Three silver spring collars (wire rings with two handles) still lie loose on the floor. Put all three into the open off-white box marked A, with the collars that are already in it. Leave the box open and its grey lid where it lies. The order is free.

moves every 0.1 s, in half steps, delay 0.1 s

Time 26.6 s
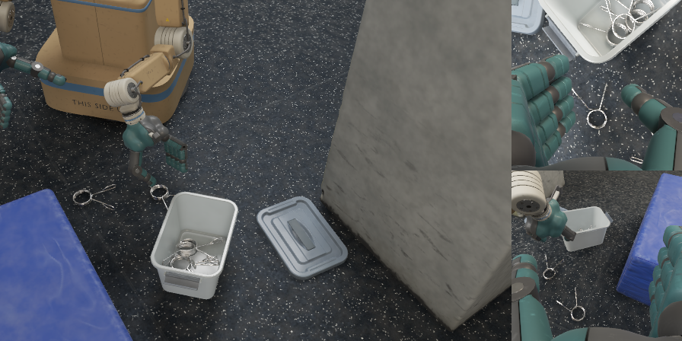C547 R369752540577541451448495415156t500404681i543593684m514593684r486593684l457593684e309761647 L452812535542588479428518433065t500547680i543456683m514456683r486456683l457456683e451762627

L465580552505492483500
L466586548502494486500
L464578543500498489500
L467560538500502492500
L475540529500504494500
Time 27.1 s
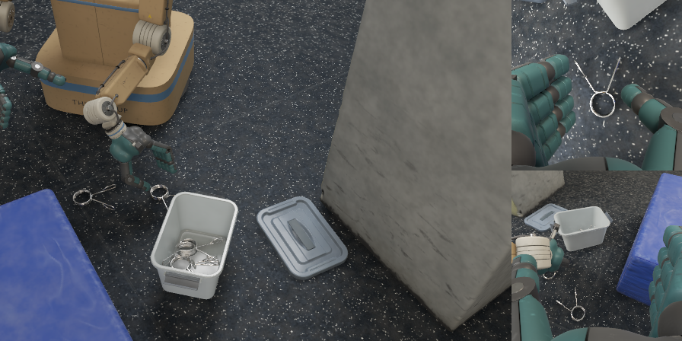C547 R368752540577541451448495415156t500404681i543593684m514593684r486593684l457593684e309761647 L442836550557581486438532429065t500547680i543456683m514456683r486456683l457456683e432764636

L486522517500502497500
L492508509
hold
hold
hold
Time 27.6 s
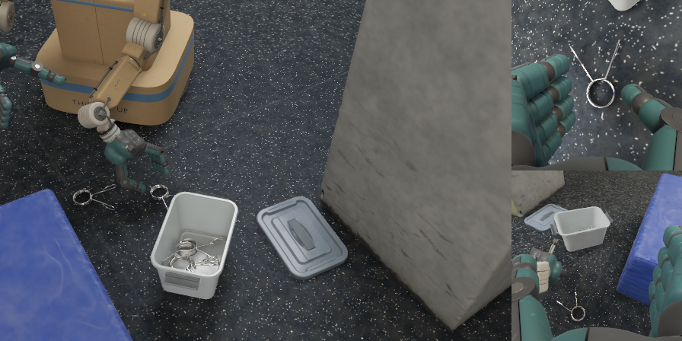C547 R368752540577541451448495415156t500404681i543593684m514593684r486593684l457593684e309761647 L439840553559579485438533429065t500547680i543456683m514456683r486456683l457456683e430764637

hold
hold
L503496500
L503498500
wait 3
L506508500
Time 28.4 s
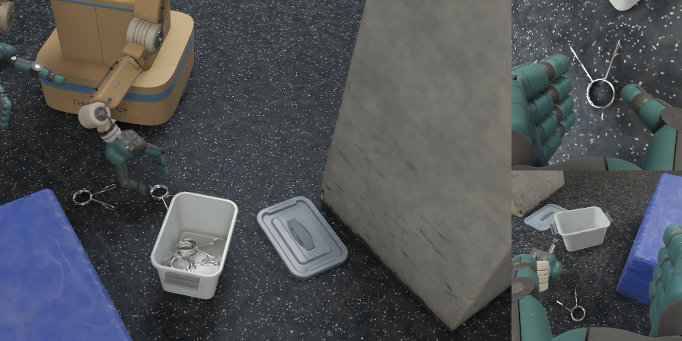C547 R368752540577541451448495415156t500404681i543593684m514593684r486593684l457593684e309761647 L440841553559579485437533429065t500547680i543456683m514456683r486456683l457456683e430764637

L514520500500502500500
L521534501
L526540502
L521540504
L514536502
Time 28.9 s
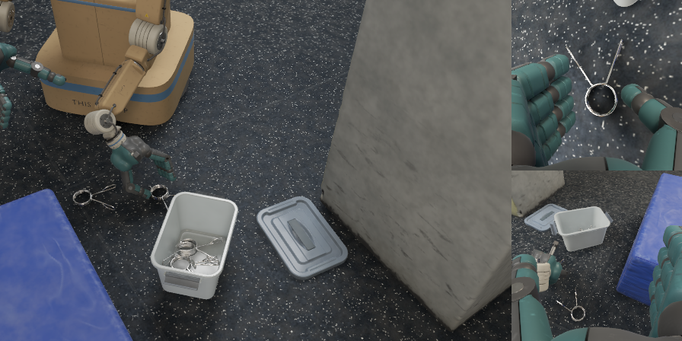C547 R368752540577541451448495415156t500404681i543593684m514593684r486593684l457593684e309761647 L444848553559579485437534430065t500547680i543456683m514456683r486456683l457456683e433763634

L507530501
L503524500t500497500i500503500m500503500r500503500l500503500
L501516501i500501500m500501500r500501500l500501500
L501512501t500492499i500504499m500504499r500504499l500504499
Lt500486498i500507499m500507499r500507499l500507499
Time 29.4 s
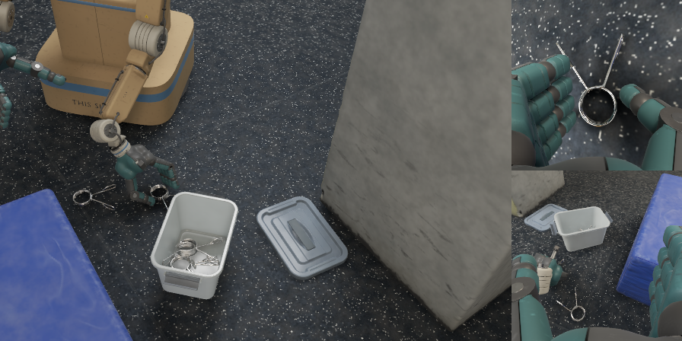C547 R368752540577541451448495415156t500404681i543593684m514593684r486593684l457593684e309761647 L445856553559579484437533430060t500544680i543457684m514457684r486457684l457457684e433762630

L506508508t500487498i500507499m500507499r500507499l500507499
Lt500504502i500500501m500500501r500500501l500500501
Lt500509503
Lt500505503i500501501m500501501r500501501l500498501
Lt500503502i500508500m500508500r500508500
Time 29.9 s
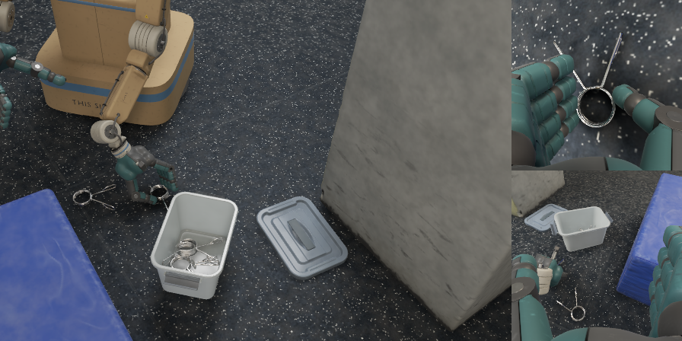C547 R368752540577541451448495415156t500404681i543593684m514593684r486593684l457593684e309761647 L445857553559579484437532430048t500535679i543461683m514461683r486461683l457461683e433762630

Li500512500m500512500r500512500
Lt500498500i500501499m500501499r500501499l500501499
Lt500491498i500502499m500502499r500501499l500501499
Lt500483495i500504498m500504498r500503498l500504498
Lt500483495i500506498m500506498r500506498l500506498
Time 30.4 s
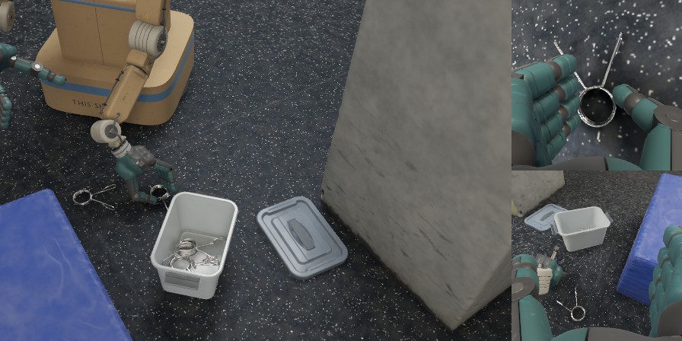C547 R368753540577541451448495415156t500404681i543593684m514593684r486593684l457593684e309761647 L445857553558580483436532430044t500534679i543465683m514465683r486465683l457465683e433762630

Lt500484496i500508499m500508499r500508499l500508499
Li500508499m500508499r500509499l500509499
L503496506
L503488506r500508498
L503470503
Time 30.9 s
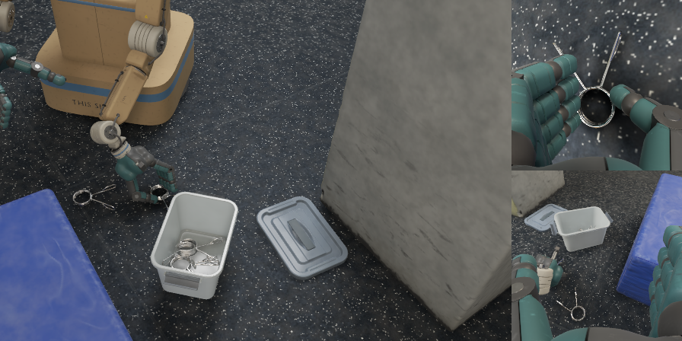C547 R368752540577541451448495415156t500404681i543593684m514593684r486593684l457593684e309761647 L446857553559579484437533430039t500531679i543466683m514466683r486466683l457466683e433762629

L499450499
L497430497
L499418499
L500426500
L502446504
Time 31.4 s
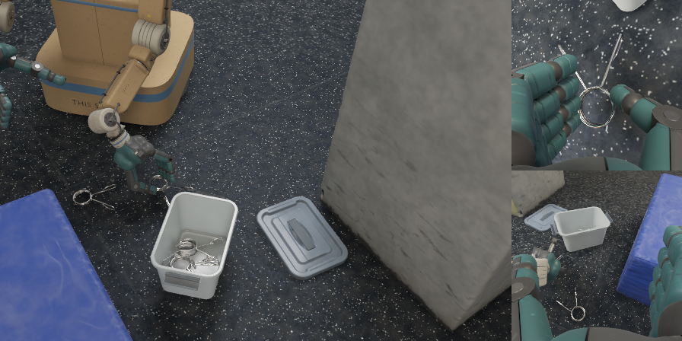C547 R368752540577541451448495415156t500404681i543593684m514593684r486593684l457593684e309761647 L446843553558580484436533430039t500531679i543466683m514466683r486466683l457466683e435764637

L503472506
hold
hold
hold
L501486499
